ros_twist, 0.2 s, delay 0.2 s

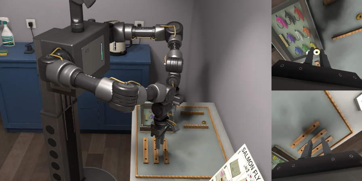R 536 -114 913, 0 0 -100, -12 -99 0, 31. L 509 159 923, 0 0 -100, 98 -19 0, 21. Base. Camera 872 -1244 1850, -33 81 -48, 92 39 1

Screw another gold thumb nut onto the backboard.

right_twist: {linear: {x: 0.000, y: 0.000, z: 0.000}, angular: {x: 0.00, y: 0.00, z: 0.00}}
right_gripper: {position: 0.031}
left_twist: {linear: {x: -0.171, y: -0.146, z: -0.001}, angular: {x: 0.01, y: -0.01, z: -0.14}}
left_gripper: {position: 0.000}
cmd_vel: {linear: {x: 0.000, y: 0.000}, angular: {z: 0.00}}
